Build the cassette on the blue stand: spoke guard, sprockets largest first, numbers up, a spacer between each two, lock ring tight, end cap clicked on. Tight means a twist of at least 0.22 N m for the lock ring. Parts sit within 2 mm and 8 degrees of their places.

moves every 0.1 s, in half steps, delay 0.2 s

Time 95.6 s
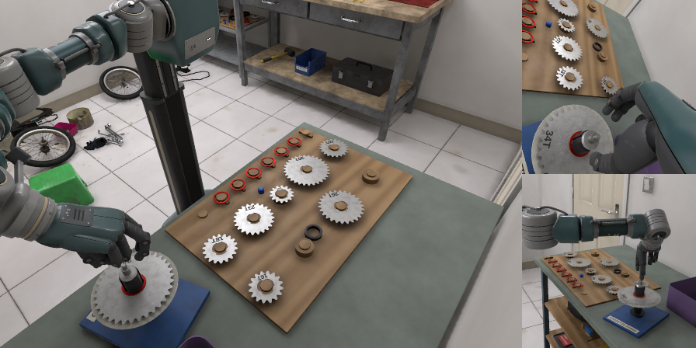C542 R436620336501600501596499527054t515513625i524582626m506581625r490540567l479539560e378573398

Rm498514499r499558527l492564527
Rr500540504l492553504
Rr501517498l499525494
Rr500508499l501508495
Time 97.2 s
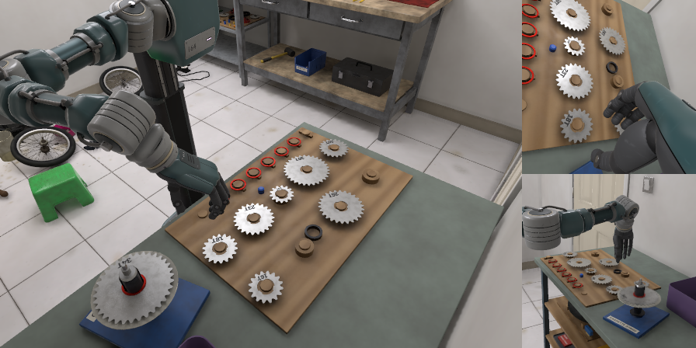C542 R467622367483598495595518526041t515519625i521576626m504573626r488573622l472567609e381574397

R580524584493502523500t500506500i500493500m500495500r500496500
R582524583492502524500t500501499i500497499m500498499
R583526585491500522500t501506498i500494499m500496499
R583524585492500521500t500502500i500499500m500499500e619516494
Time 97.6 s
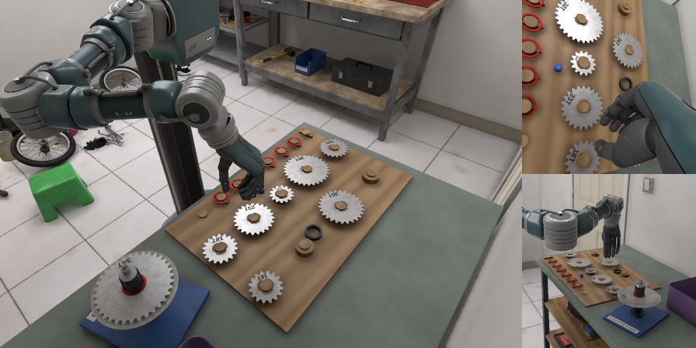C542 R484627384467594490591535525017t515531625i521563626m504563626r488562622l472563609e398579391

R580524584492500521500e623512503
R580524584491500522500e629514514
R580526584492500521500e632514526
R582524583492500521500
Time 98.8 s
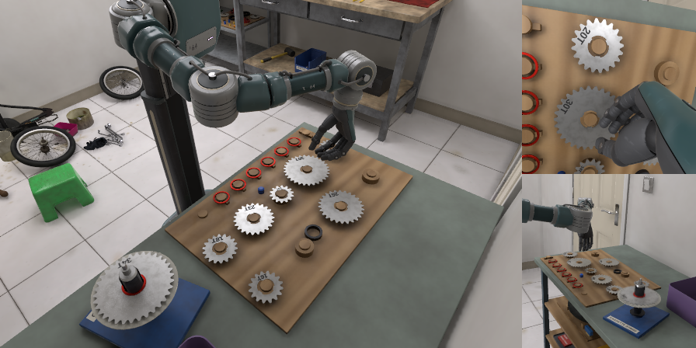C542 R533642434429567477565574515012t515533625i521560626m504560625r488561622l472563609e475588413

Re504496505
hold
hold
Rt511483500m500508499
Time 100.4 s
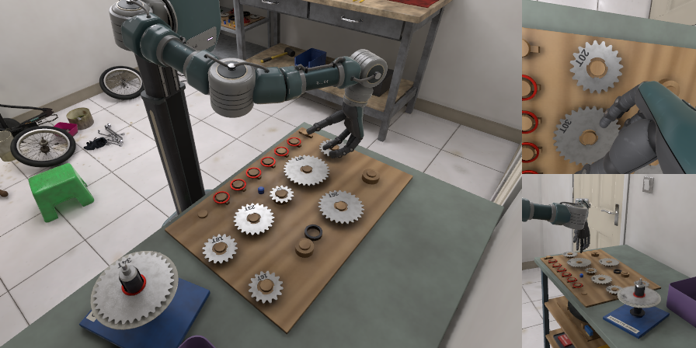C542 R538644439427565476563576514072t527487623i521560626m504587625r488561622l472563609e481587419

R499538503
R499522503
hold
hold
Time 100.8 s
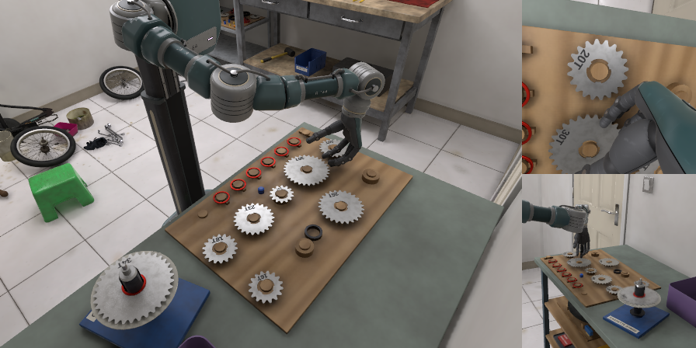C542 R538652439427564476563576514072t527487623i521560626m504587625r488561622l472563609e481592421

hold
R496500502
R492500502
R489498501
R488498499
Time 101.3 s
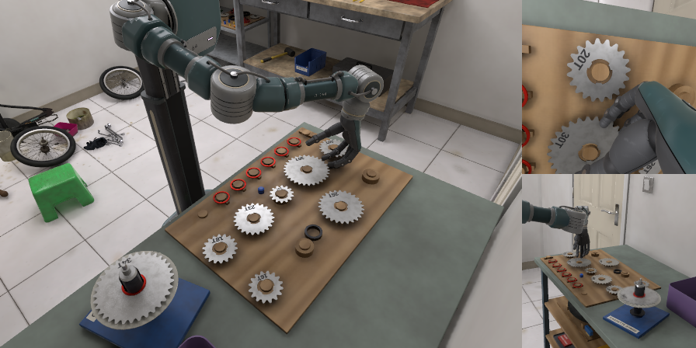C542 R538653439427565476563576514072t527487623i521560626m504587625r488561622l472563609e481592421

R488498499
R487500500
R487500500
R488500499
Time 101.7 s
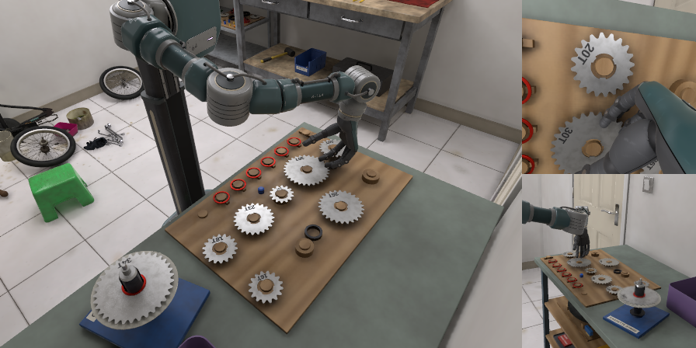C542 R535653438427565476563576514072t527487623i521560626m504587625r488561622l472563609e479593419

R488498499
R488498499
R488498499
R489498501
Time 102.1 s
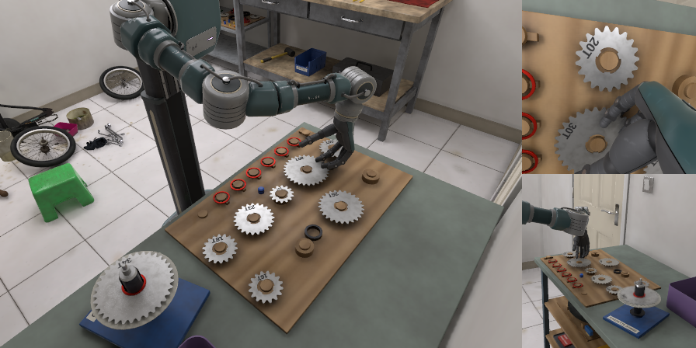C542 R533653437427565476563576514072t527487623i521560626m504587625r488561622l472563609e477593417

R489498501m500499500
R488500499
R490500498m501498500
Rm501497499
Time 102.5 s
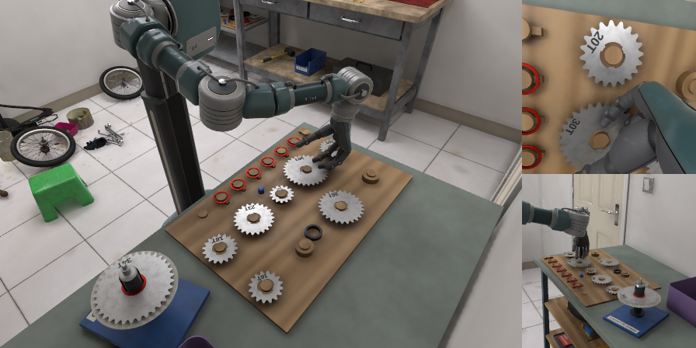C542 R531653437427565476563576514072t527487623i521560626m504588625r488561622l472563609e475593415

R497498504
hold
Rm499499500
Rm499500501
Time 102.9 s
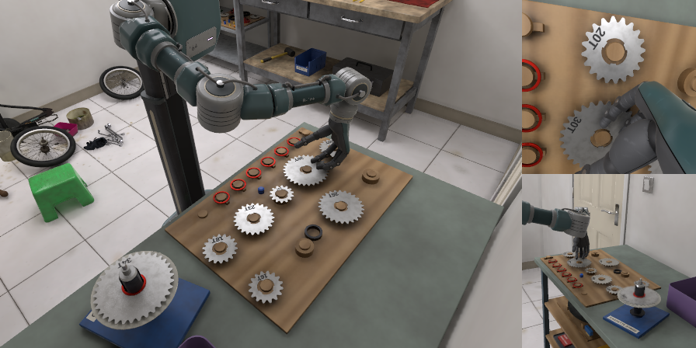C542 R530653436427565476563576514071t527487623i521560626m505586625r488561622l472563609e474593414

Rm499490501
Rm499493503
Rm500485497
Rm501485496
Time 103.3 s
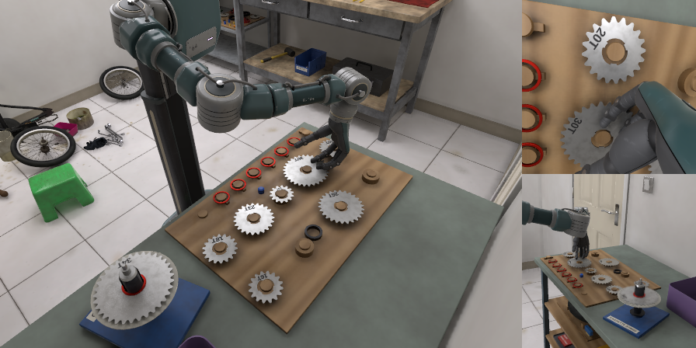C542 R530653436427565476563576514069t527487623i521560626m504581626r488561622l472563609e474593414

Rm501487497r500502500
Ri500503501m501489498
Rr500504501
Rm500490498
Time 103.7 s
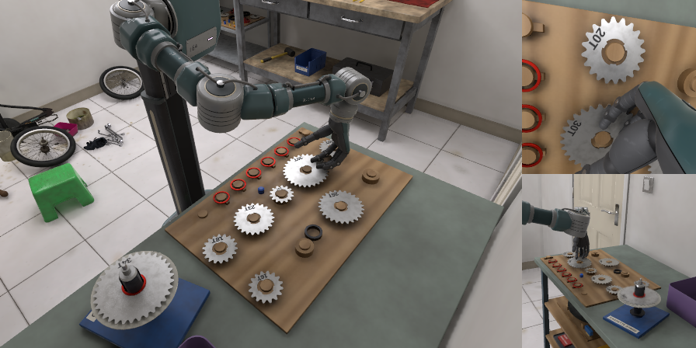C542 R530653436427565476563576514066t527487623i521558625m504577626r488559621l472563609e474593414

hold
hold
R500490504498500505500
R500482504495500509500
R503480505494500512500r499503501
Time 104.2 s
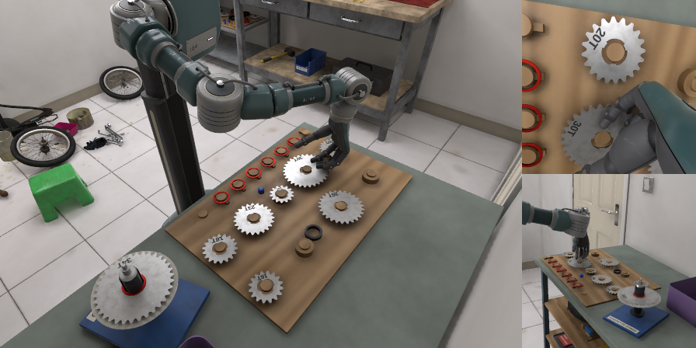C542 R530653436427565476563576514066t527487623i521558625m504577626r488559621l472563609e474593414

R504482503493500514500
R504484505493500514500
R503484505493500514500r500503501
R503484505493500512500m501490497e525482524
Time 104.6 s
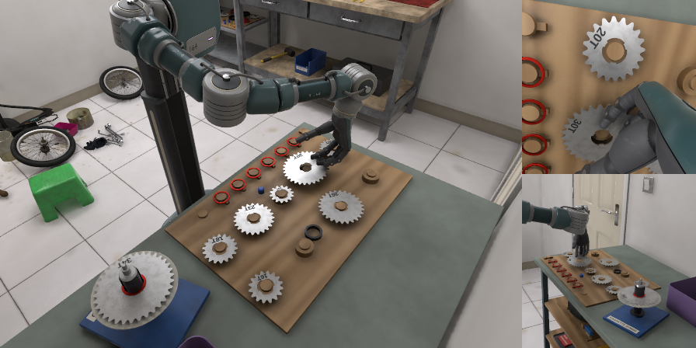C542 R530650437423558474557581512066t527487623i521559625m504578627r488559621l472563609e478591417

R503484505493500512500e525476524
hold
hold
hold
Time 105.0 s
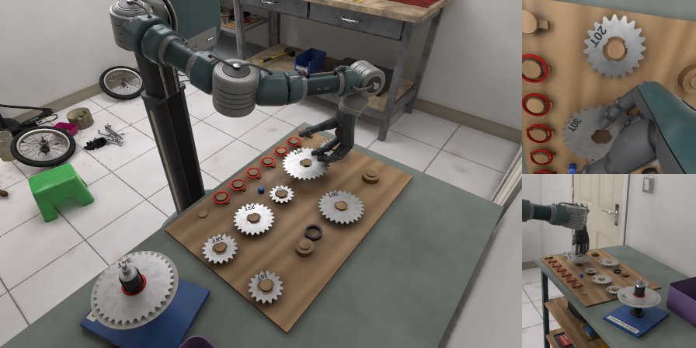C542 R531647437417549472549587508067t527487623i521559625m504578627r488559621l472563609e483588422

hold
R499498503
hold
R491486495e496484491
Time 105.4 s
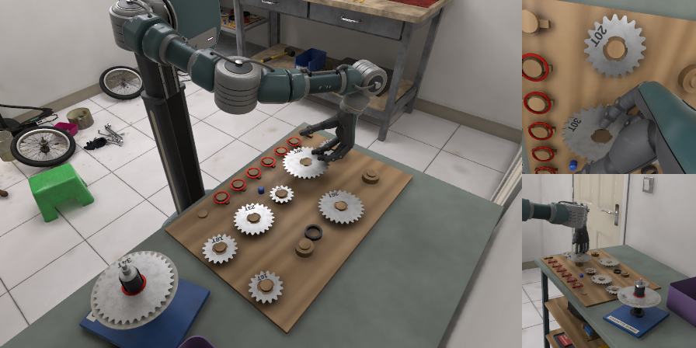C542 R531646437417548471548587507067t527487623i521559625m504578627r488559621l472563609e483587422

R481468484m500490497e490470478
R462458463498498501500e473448457
R443458445498496501500r500502500e457432443
R430460432498496501500e440438435
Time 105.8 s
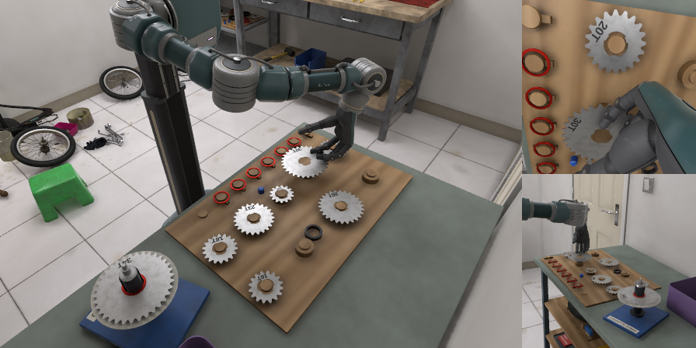C542 R529643435417548471548587507067t527487623i521559625m504578626r488559621l472563609e482584420

R427462426498494501500e432456437
R427464426498494501500r500503501
R428464428498494501500e428456452
R426464429499494503500e426456458
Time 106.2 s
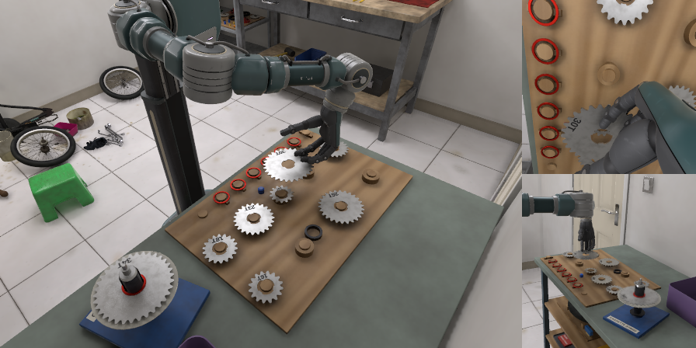C542 R516635421418547468547588508067t527487623i521559625m504578626r488558621l472563609e470572407

R426462429499492503500e422464462
R425464427498492501500
R427464426498492501500
R425464427498494501500
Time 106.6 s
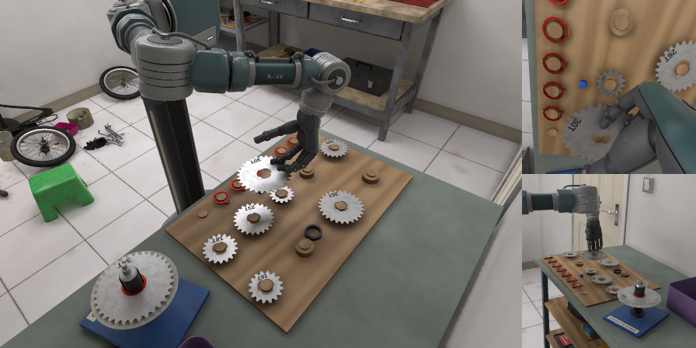C542 R501628405419546464546588510067t527487623i521559625m504578626r488559621l472563609e453564397

R426464429499494503500
R426464429499492503500e420488485
R428464428498492501500e420488490
R427466426498492501500i501503500e421494493
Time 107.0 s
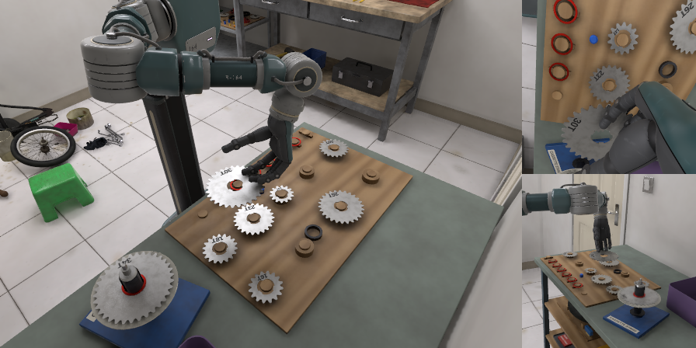C542 R487622391421546460546588512067t527487623i521559625m504578626r488559621l472563609e435561391

R424470425498492501500e423498497
R424476425496494502500
R424480425496494502500m499491497
R424486425498494501500
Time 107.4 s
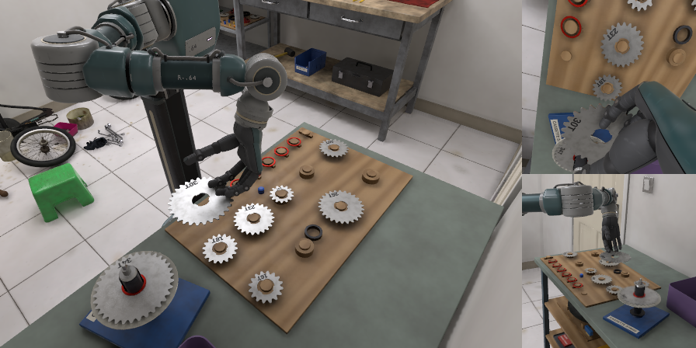C542 R470614372423545455544589514066t527487623i521558625m504578626r488559621l472563609e417560389

R423492424498492501500
R424502425i500503501
R429512430498494501500
R446526448
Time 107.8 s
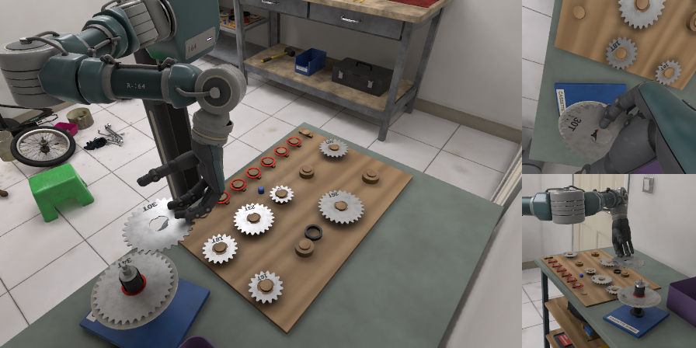C542 R454611356425544451543589515067t527487623i521559625m503579626r488559621l472563609e402562390

R470536470
R489530490498498501500
R497512499
hold
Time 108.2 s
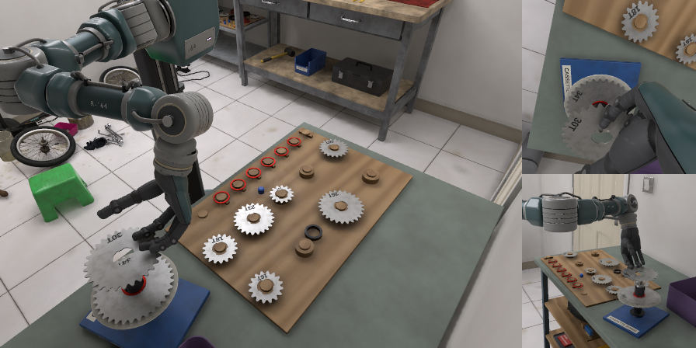C542 R442617344426544449542589516067t527487623i521559625m503579626r488559621l472563609e395566392

hold
hold
R499498503
R498502501
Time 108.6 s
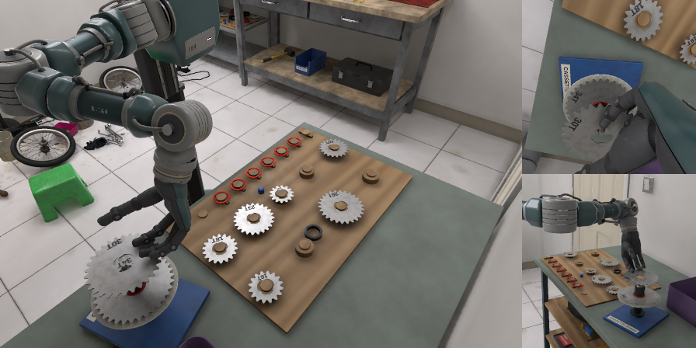C542 R442618343427544448542589516067t527487623i521559625m503579626r488559621l472563609e394566392

R496504500500502500500e500496500
R496506502e502496499
R499506503e506494499
R502508504e506498499
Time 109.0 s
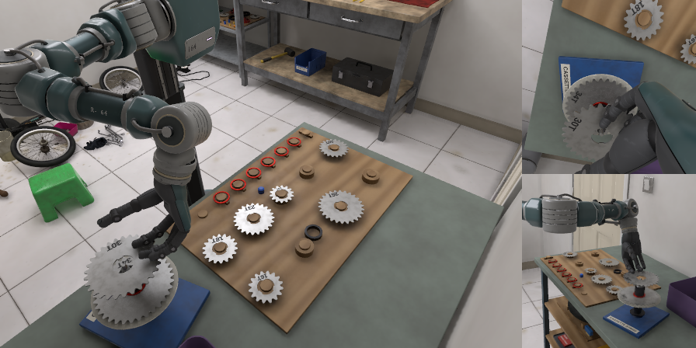C542 R442619343426544448542589516067t527487623i521559625m503579626r488559621l472563609e394566392

R502504504e502504499
R499506503
R497506504
hold
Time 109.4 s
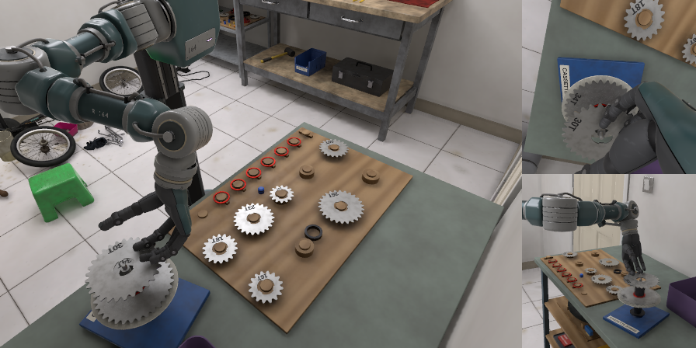C542 R442621343426544449542589516067t527487623i521559625m503579626r488559621l472563609e395566392

hold
R500498504
R500500504
R500504504
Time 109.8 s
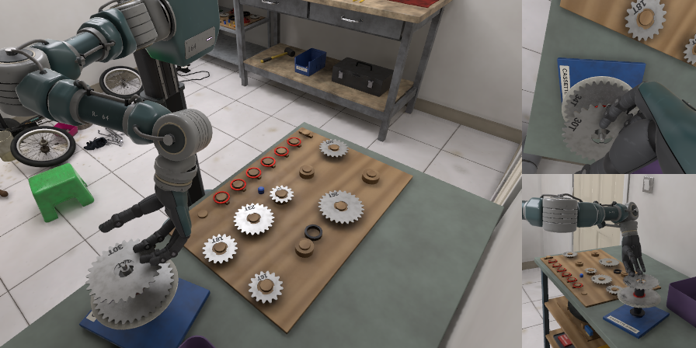C542 R441622343426544449542589516067t527487623i521559625m503579626r488559621l472563609e395566392

R500504504
R502504504
R502506504
R500508504
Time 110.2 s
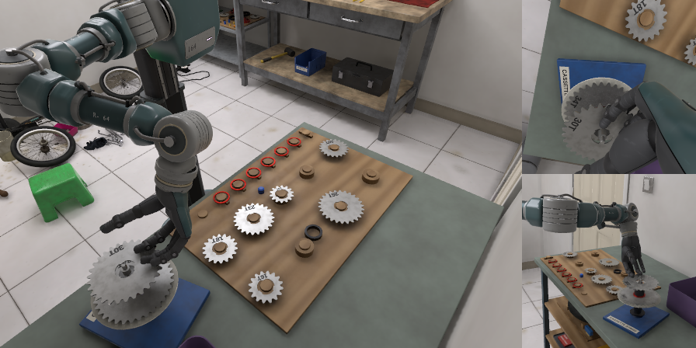C542 R441623343426544449542589516067t527487623i521559625m503579626r488559621l472563609e395566392

R499508503
R499508503
R499508503
R500510504
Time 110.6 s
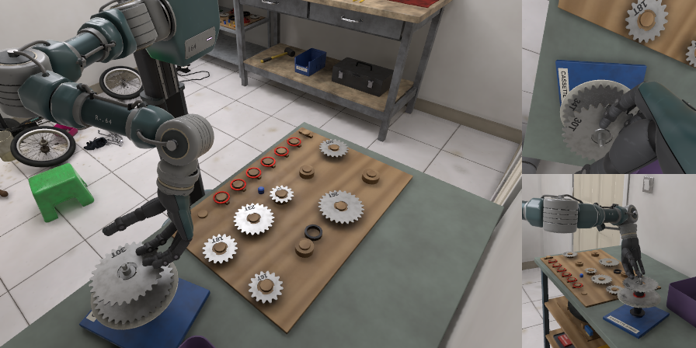C542 R442625343426544449542589516067t527487623i521559625m503579626r488559621l472563609e395567392

R500510504
R499510503
R499508503m501491498
R500508504
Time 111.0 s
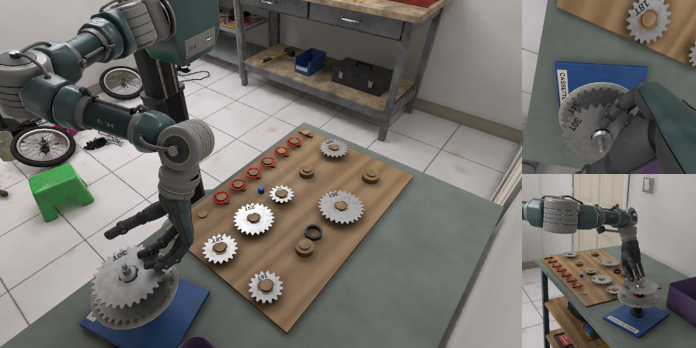C542 R442627343426544449542589516067t527487623i521559625m503578626r488559621l472563609e395567392

R500504504
hold
hold
Ri500501500m500508500r500501501
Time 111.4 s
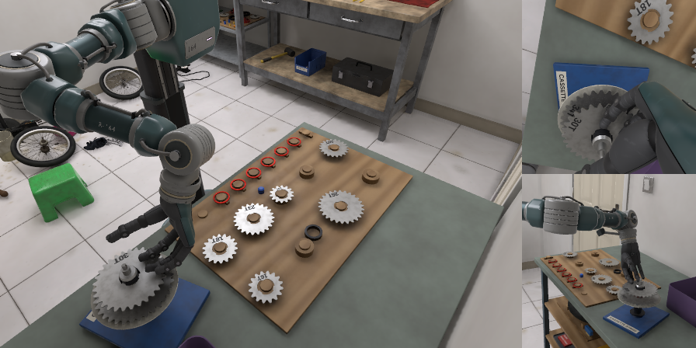C542 R442629343426544449542589516067t527487623i521559625m504579626r488559621l472563609e396568391

Rm500512500
Rm500513500
Rm500511499r500501500
Rm500505499
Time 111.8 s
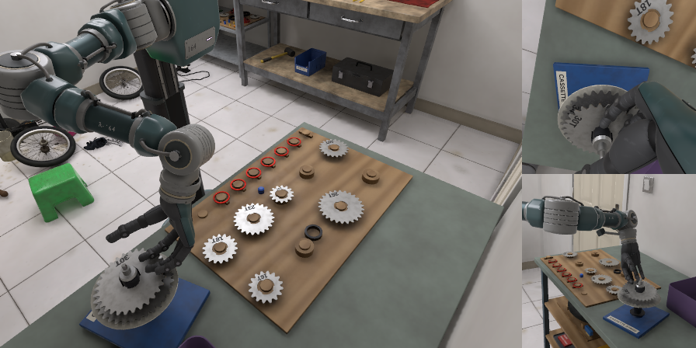C542 R442629343426544449542589516071t527487623i521560625m504586626r488560622l472563609e396568392

Rm500499499
Rm500492500
hold
R499500503
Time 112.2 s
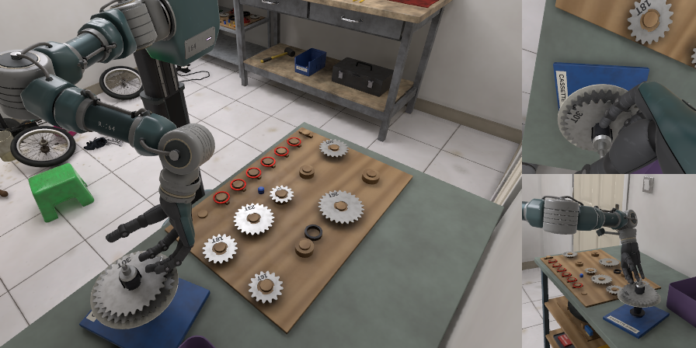C542 R442629343426544448542589516074t527487623i521560625m504591626r488561622l472563609e396568392

Rm500496499
hold
Rm500496499
Rm500497500
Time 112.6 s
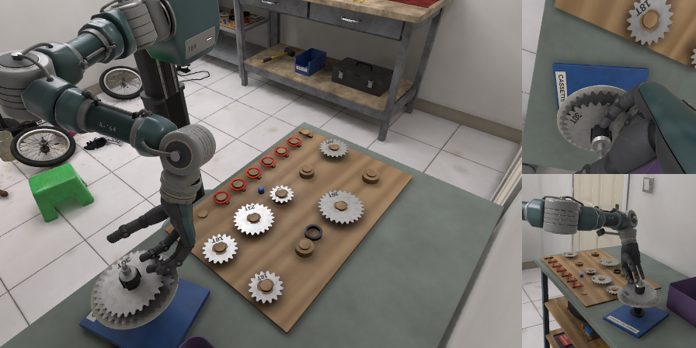C542 R442630343426544448542589516071t527487623i521560625m504586626r488561622l472563609e396568391

hold
hold
R497496504
hold
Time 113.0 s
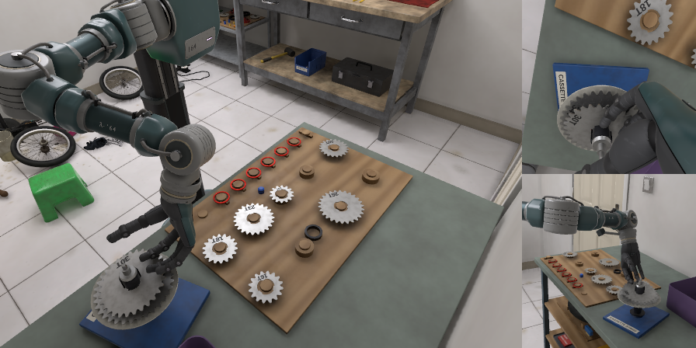C542 R442629343426544448542589516070t527487623i521560625m504584626r488561622l472563609e396568391

hold
hold
hold
R509498509
R520498515
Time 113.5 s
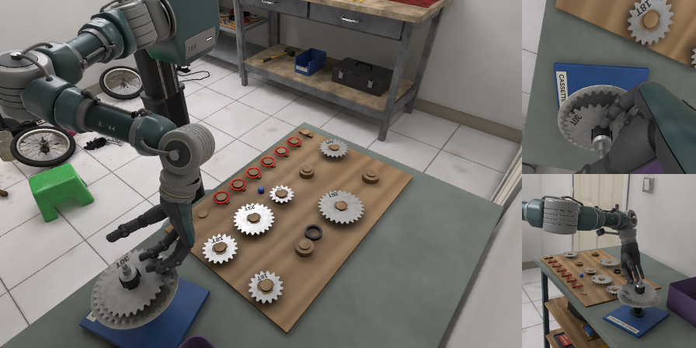C542 R442629343426544448542589516071t527487623i521560625m504585626r488561622l472563609e395568392

R533498522
R537494527
R532480525
R521464516
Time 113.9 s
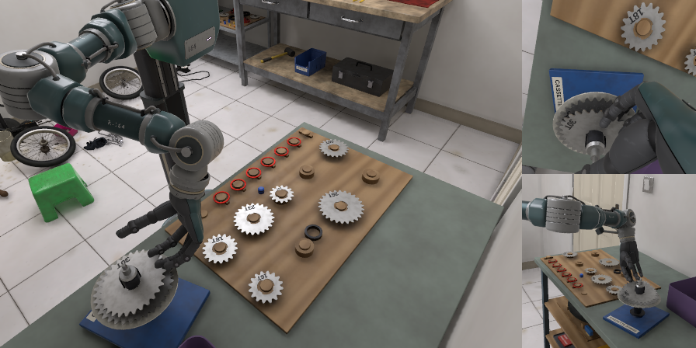C542 R445629345426544448542589516070t527487623i521560625m504583626r488561622l472563609e398567391

R510452511
R503452507
R500468504e503484501
R499488503e504488500
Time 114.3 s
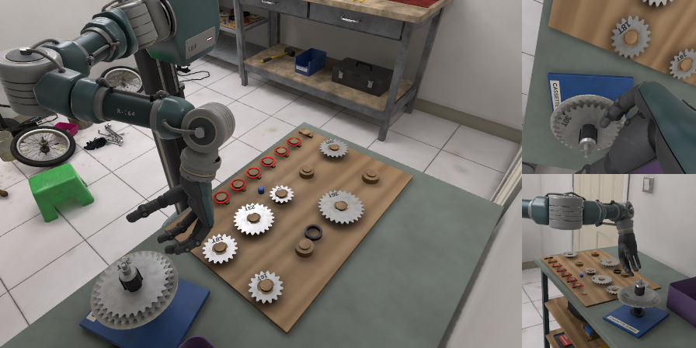C542 R450623348426544448542589516069t527487623i521560625m504582626r488561622l472563609e401566390

Re500500500
hold
hold
Ri500501500
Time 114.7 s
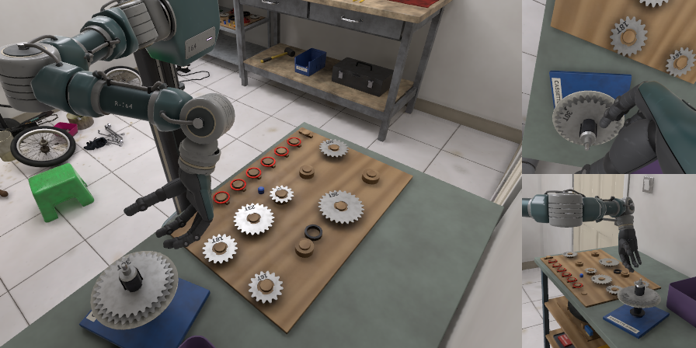C542 R451619349426544448542589516069t527487623i521560625m504582626r488561622l472563609e401564391

R500498504t499500500i500507502m500501500r500499499
Rt496500501i501521504m501507501r501490492l502495498
Rt491500501i502534502m501516501r502478472l506481486
Rt490501501i502533498m502520500r502480456l508474467
Ri501524495m502516499r501492458l505484458
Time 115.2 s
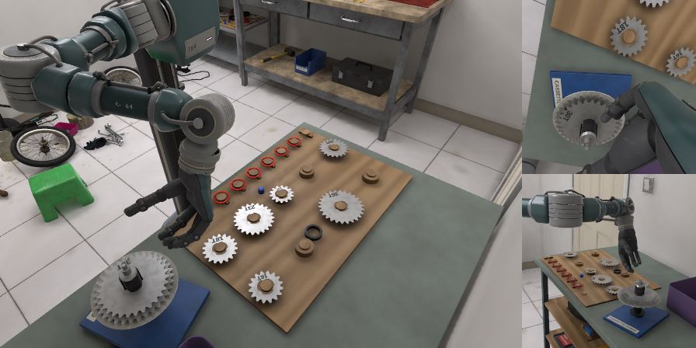C542 R451619349426544449542589516080t524487623i522575629m504587626r489553616l473559608e401564390

Rr500502474
Rr500502490l500501486
Rr500501497l500500496
R501498506t499507501i501498500m500498499r500500499l500501496
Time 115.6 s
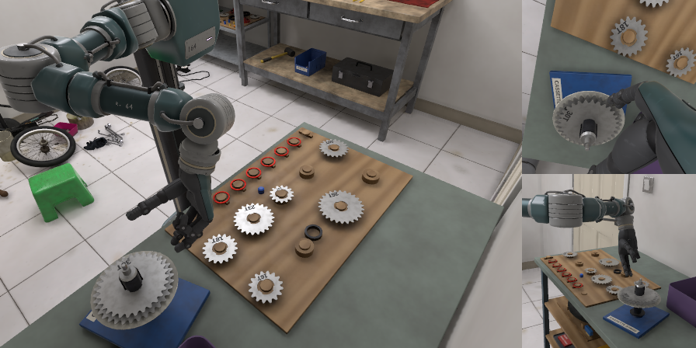C542 R451619349426544449542589516096t516488623i523602625m506605626r490539570l479538566e401564390

R513500527t499512501i501492500m500492499
R527504551t500515501i500490500m500488500
R543506575503500496500t500512500i500492499m500487500
R551506589506500490500t500511500i500491499m500487500
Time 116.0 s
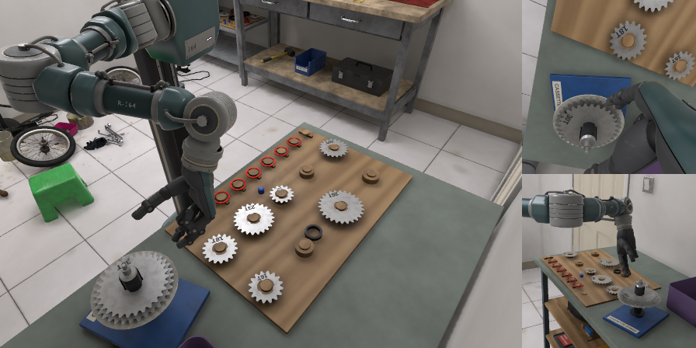C542 R452619350426544449542589516091t515495624i524599626m507603625r490540567l479539560e402564390

R552508595510502484500t500506500i500491500m500489500e519496498
R550512596511502481500t500504500i500495500m500495500e517494499
R550516596512504479500t500503500i500499500m500499500e517496499
R552520595513504476500t500512499i500496500m500497500r500500498l500500498
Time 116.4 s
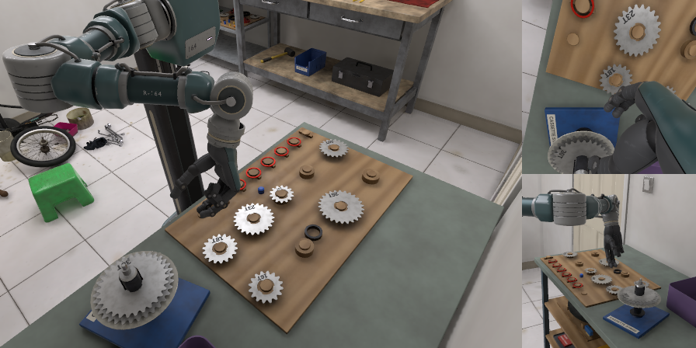C542 R463622370430552451549585520061t515509624i524585625m506585625r490540566l479539560e406564390

R553524592515504475500t500502500i500498500m500498500r500500499l500500499
R551526593517502474500t500497500
R551526593517502474500r500500501l500500501
R549526594517504474500t500497500
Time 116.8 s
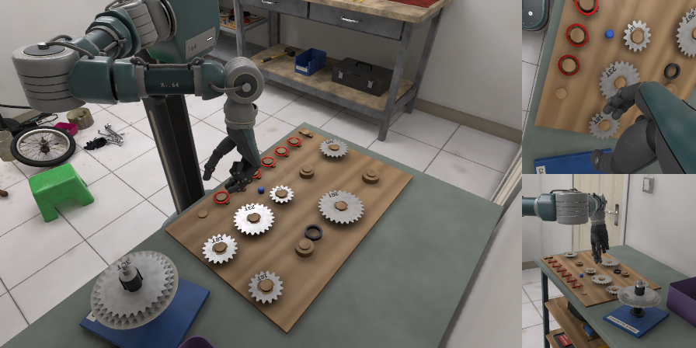C542 R474627389439567458563573526052t515515624i524582625m506583625r490540565l479539559e410564389

R550526591516504473500e517506499
R550526591516504473500
R550526591516504473500
R549528592516504473500
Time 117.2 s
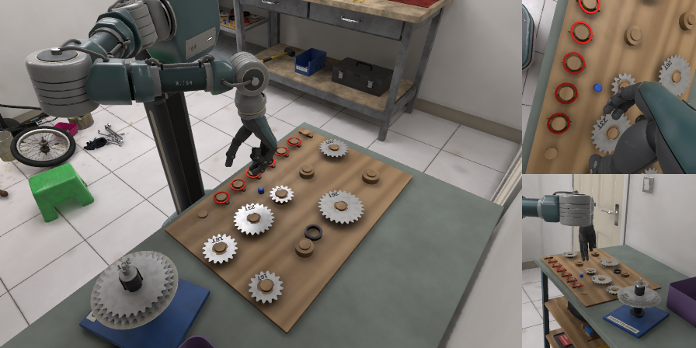C542 R486633409452582468576557532057t515511624i524583625m506583625r490540566l478539560e415566389

R549528592516504473500
R550528591516502473500
R550530591516502473500e538520502
R550530591517502474500
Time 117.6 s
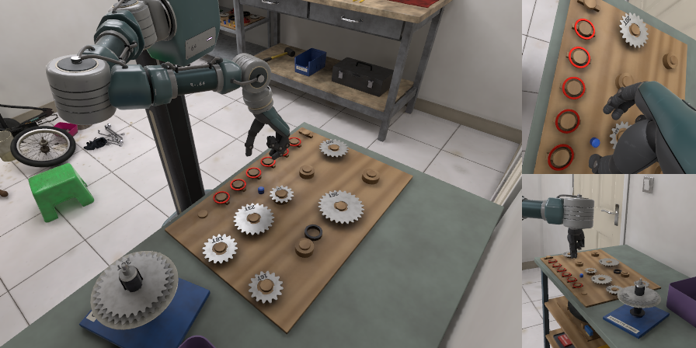C542 R497640429468593480586537535057t515511624i524583625m506583625r490540566l478539560e421569389

R550530591515504475500
R550530591513504476500
R550530591511502477500
R549528588512502479500
